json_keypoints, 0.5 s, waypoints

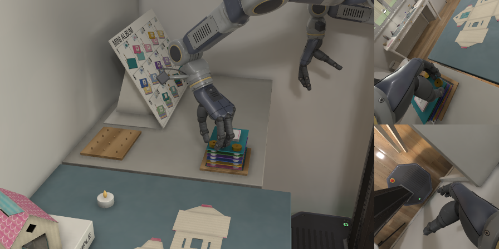R 103 -169 878, -65 4 -76, 76 7 -64, 96, tips 15 -12 123, 21 106 124, 4 106 125, -13 107 122, -28 104 102. L 402 334 873, -1 1 -100, 82 -57 -2, 29, tips 15 -25 124, 24 -69 125, 6 -69 125, -10 -41 58, -22 -40 53. Base. Camera 273 1249 1401, 19 -87 -46, -98 -21 0
{"right": {"points": [180.4, -173.9, 969.6, 58.5, -173.0, 915.6, 146.9, -164.5, 841.0], "thumb": [14.9, -12.0, 123.1], "index": [21.1, 105.7, 124.2], "middle": [3.9, 106.3, 125.3], "ring": [-12.5, 106.7, 121.6], "little": [-28.2, 104.4, 102.2]}, "left": {"points": [403.5, 332.7, 992.8, 421.7, 320.0, 872.4, 381.9, 347.7, 873.2], "thumb": [15.2, -25.2, 123.7], "index": [24.0, -68.6, 125.2], "middle": [5.8, -68.8, 125.2], "ring": [-9.9, -40.8, 58.4], "little": [-21.8, -40.4, 52.7]}, "base": [0.0, 0.0, 0.000]}

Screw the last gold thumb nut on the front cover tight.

{"right": {"points": [180.1, -173.7, 969.7, 58.3, -172.8, 915.6, 146.8, -164.4, 841.0]}, "left": {"points": [403.4, 332.2, 992.1, 422.3, 319.1, 871.7, 381.2, 347.6, 872.5], "thumb": [15.2, -24.2, 124.7], "index": [23.7, -69.9, 125.2], "middle": [5.8, -68.5, 125.3], "ring": [-9.9, -40.5, 64.2], "little": [-21.5, -39.7, 57.0]}}
